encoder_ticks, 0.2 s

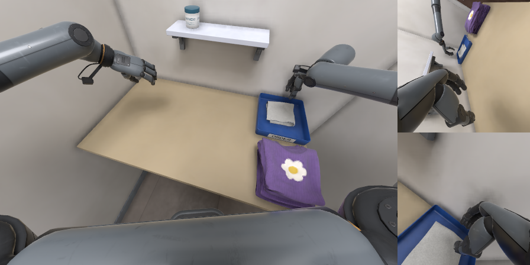R joints 69 94 -84 100 70 -47 55, 617 -479 121, -5 2 -100, 94 -35 -5, 40, tips 17 19 123, 26 75 124, 6 75 125, -15 75 121. L joints 71 79 -62 104 121 -47 -76, 632 184 206, 52 -10 -85, 13 99 -3, 52, tips 17 -12 124, 27 -81 124, 6 -81 124, -16 -81 121. Torso joints 594. Base. Head -4 55. Camera 122 -5 538, 57 -4 -82, -7 -100 0
2833,3115,1096,3180,2849,1517,2672,40,17,19,123,26,75,124,6,75,125,-15,75,121,2860,2951,1339,3231,3421,1509,1181,52,17,-12,124,27,-81,124,6,-81,124,-16,-81,121,594,0,0,2048,2003,2673

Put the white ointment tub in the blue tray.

2832,3178,1113,3245,2806,1536,2697,40,17,19,123,26,75,124,6,76,124,-15,75,121,2860,2952,1339,3231,3420,1510,1182,53,17,-12,124,27,-82,124,6,-81,124,-16,-81,121,594,0,0,2048,2003,2672
